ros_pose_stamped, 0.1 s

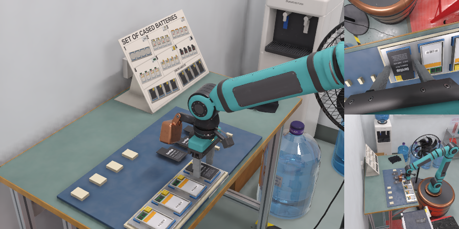R 510 8 50, 0 0 -100, 1 100 0, 63. Camera 34 904 863, 47 -71 -53, -84 -55 0
pose: {position: {x: 0.5099, y: 0.0079, z: 0.0501}, orientation: {x: 0.005, y: 1.000, z: 0.002, w: 0.002}}
gripper: {position: 0.0634}

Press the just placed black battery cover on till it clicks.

pose: {position: {x: 0.5093, y: 0.0084, z: 0.0536}, orientation: {x: 0.005, y: 1.000, z: 0.002, w: 0.001}}
